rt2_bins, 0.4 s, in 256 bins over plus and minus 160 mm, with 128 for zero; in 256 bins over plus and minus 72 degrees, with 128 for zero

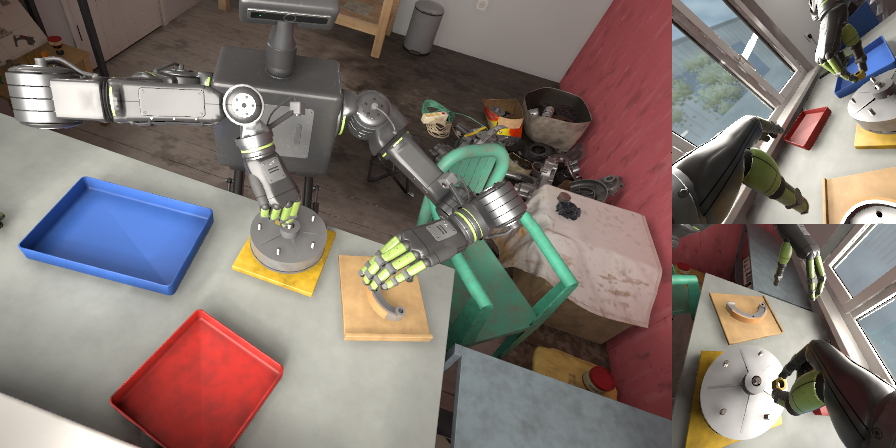R 348 23 142, -1 0 -100, 80 60 -1, 6, tips 16 32 124, 16 60 126, 7 45 63, -10 42 56, -22 42 51. L 489 217 172, 28 -38 -88, -28 84 -46, 96, tips 15 12 123, 21 -106 124, 4 -106 125, -13 -107 122, -28 -104 102. Base. Camera 853 12 733, -64 16 -76, 4 99 16

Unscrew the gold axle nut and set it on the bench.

0 166 79 112 128 128 117 255 128 128 128 128 128 128 128 128 128 128 128 128 128 128 128 128 128 128 128 128 128 0 128 128 128 128 128 128 128 128 128 128 128 128 128 128 128 128 128 128
